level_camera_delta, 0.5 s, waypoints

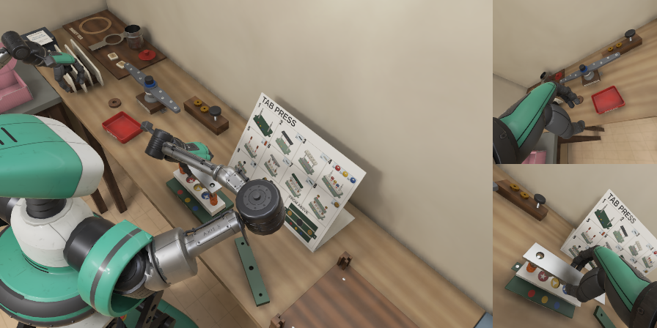R -148 917 753, -1 100 1, 76 0 65, 32, tips 14 24 124, 23 71 125, 6 71 125, -10 43 56, -22 42 51. L -557 807 1016, 0 100 0, -53 0 -85, 35, tips 15 -22 124, 23 -72 126, 7 -72 125, -10 -40 66, -21 -39 59. Base. Camera 1064, 0 77 64, 100 0 0

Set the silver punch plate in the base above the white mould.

R500524500500500500485t503529491i499485496m499486495r500499500l500500500 L500500499500500500499t500500500i501500500m500500500r500500500l499500500 B500500500
